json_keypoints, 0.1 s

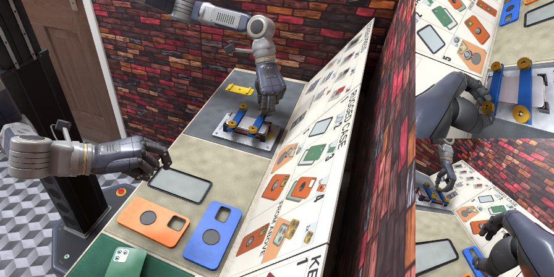R 437 -139 142, 39 35 -85, 63 57 53, 37, tips 15 20 125, 24 73 125, 6 73 125, -10 40 66, -21 39 59. L 560 265 67, -1 1 -100, -60 80 1, 18, tips 15 -30 124, 24 -63 126, 6 -63 125, -10 -42 56, -22 -42 51. Base. Camera 755 -508 635, -34 67 -66, 90 42 -3
{"right": {"points": [389.7, -181.4, 244.4, 418.6, -155.4, 127.3, 455.1, -123.0, 157.6], "thumb": [15.2, 20.2, 124.7], "index": [23.7, 72.7, 125.2], "middle": [6.0, 72.6, 125.2], "ring": [-9.7, 40.1, 66.4], "little": [-21.0, 38.7, 59.4]}, "left": {"points": [560.6, 263.7, 186.7, 548.6, 280.0, 66.9, 571.4, 249.4, 66.5], "thumb": [15.3, -30.0, 124.3], "index": [24.1, -63.0, 125.6], "middle": [5.9, -63.3, 124.6], "ring": [-10.3, -41.8, 56.0], "little": [-21.9, -41.8, 50.9]}, "base": [0.0, 0.0, 0.000]}

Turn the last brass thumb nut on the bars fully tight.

{"right": {"points": [389.5, -181.4, 244.5, 418.5, -155.3, 127.5, 454.7, -123.0, 157.7], "thumb": [15.3, 20.3, 124.7], "ring": [-9.8, 40.9, 66.0], "little": [-20.7, 38.8, 59.4]}, "left": {"points": [560.8, 263.8, 186.7, 557.2, 275.5, 66.8, 562.5, 252.9, 66.7], "thumb": [15.7, -44.6, 119.8], "index": [22.5, -53.6, 122.6], "middle": [5.9, -58.2, 123.2], "ring": [-10.5, -41.9, 55.9], "little": [-21.4, -41.5, 51.0]}}
